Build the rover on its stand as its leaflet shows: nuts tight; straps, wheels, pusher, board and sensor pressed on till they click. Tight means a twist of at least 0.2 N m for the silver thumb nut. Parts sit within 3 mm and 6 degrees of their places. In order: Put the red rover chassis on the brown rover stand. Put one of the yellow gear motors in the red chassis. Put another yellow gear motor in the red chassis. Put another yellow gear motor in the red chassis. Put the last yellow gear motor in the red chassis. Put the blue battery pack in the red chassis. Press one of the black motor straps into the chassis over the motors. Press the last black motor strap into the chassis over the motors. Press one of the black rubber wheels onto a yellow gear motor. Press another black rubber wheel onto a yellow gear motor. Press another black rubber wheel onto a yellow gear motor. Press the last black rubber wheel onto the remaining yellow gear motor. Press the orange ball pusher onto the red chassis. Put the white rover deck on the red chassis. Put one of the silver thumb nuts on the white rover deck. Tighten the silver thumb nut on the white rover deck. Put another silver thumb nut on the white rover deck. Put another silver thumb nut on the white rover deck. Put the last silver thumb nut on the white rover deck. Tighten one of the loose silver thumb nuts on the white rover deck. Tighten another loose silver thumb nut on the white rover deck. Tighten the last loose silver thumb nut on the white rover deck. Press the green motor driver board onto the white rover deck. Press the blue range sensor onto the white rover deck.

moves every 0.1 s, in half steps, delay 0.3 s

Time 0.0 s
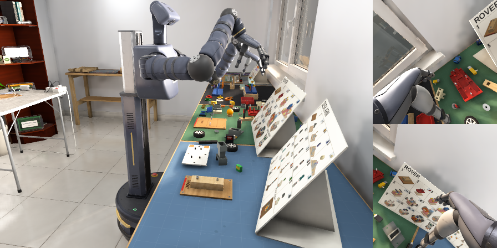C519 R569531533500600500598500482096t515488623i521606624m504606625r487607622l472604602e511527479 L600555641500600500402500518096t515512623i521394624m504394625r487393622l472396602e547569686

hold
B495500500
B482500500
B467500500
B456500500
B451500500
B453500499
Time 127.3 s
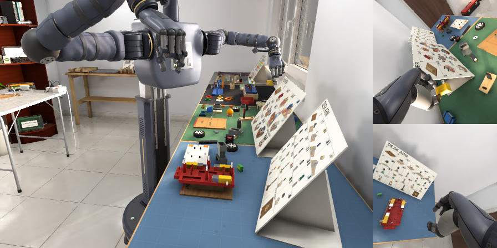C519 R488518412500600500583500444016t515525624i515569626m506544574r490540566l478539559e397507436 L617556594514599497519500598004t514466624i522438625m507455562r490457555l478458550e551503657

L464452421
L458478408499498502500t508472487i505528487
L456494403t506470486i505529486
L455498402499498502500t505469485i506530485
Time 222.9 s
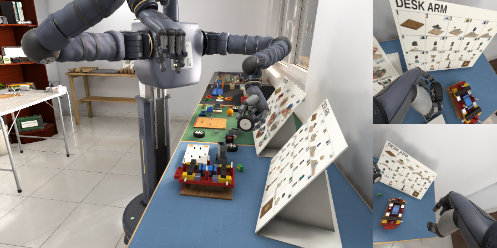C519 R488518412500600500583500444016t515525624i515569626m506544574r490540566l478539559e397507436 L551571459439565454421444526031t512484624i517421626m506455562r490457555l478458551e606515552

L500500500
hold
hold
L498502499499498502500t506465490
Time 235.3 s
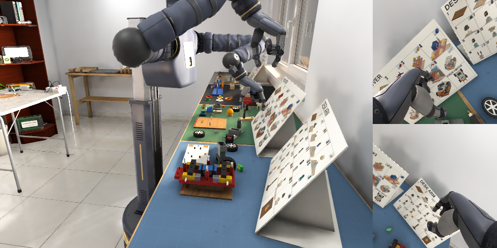C519 R558518439500600500600500493016t515525624i515569626m506544574r490540566l478539559e468507413 L571574522500600499403500524053t515500624i515407625m506456574r490460566l478461559e591510594

B500500521
B499500509
R498500496 L498498496 B492500502
B478500499
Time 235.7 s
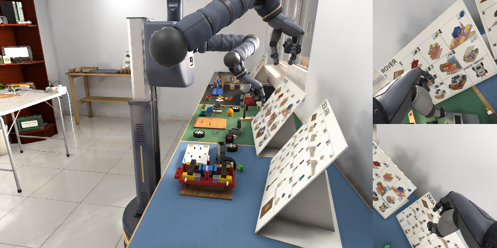C519 R574518452500600500600500507016t515525624i515569626m506544574r490540566l478539559e488507414 L575574536500600499401500510053t515500624i515407625m506456574r490460566l478461559e584510610

B468500499
L489496503501500498500 B469500499
B481500499
hold
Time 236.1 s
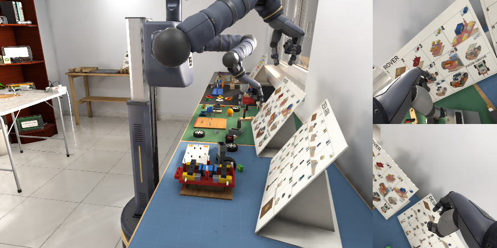C519 R571519454499600500600501509016t515525624i515569626m506544574r490540566l478539559e482507416 L570575538499600500400499509053t515500624i515407625m506456574r490460566l478461559e575510613

hold
hold
hold
hold
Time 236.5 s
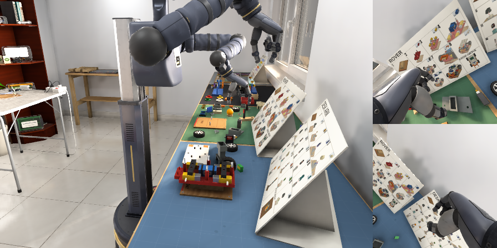C519 R561518455500600500600500509016t515525624i515569626m506544574r490540566l478539559e477507416 L561574539500600500400500509053t515500624i515407625m506456574r490460566l478461559e570510613

hold
hold
hold
hold
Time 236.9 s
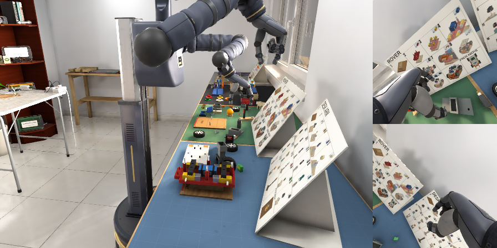C519 R561518455500600500600500509016t515525624i515569626m506544574r490540566l478539559e477507416 L561574539500600500400500509053t515500624i515407625m506456574r490460566l478461559e571510613

hold
hold
hold
hold
